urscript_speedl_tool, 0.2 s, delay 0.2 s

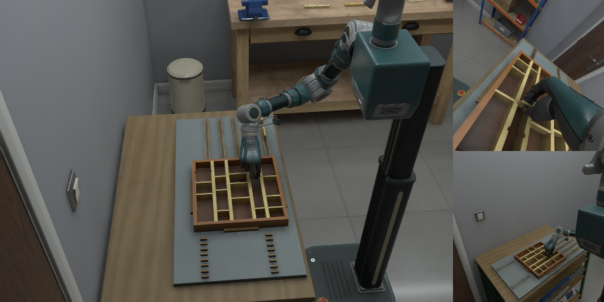R 77 1255 1304, 1 100 -7, 3 -7 -100, 1, tips 14 40 124, 23 55 126, 6 56 125, -10 42 56, -22 42 51. Base. Camera 2147, -1 66 75, 100 2 0

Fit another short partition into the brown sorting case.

speedl(in_tool([0.000, 0.000, 0.030, 0.00, 0.00, 0.00]), a=5)
rq_move(255)
set_thumb([0.004, -0.005, 0.006])
set_index([0.001, -0.007, -0.002])
set_middle([0.003, -0.003, 0.006])
set_ring([0.002, 0.008, -0.008])
set_little([0.000, 0.000, 0.000])
set_base([0.000, 0.000, 0.00])
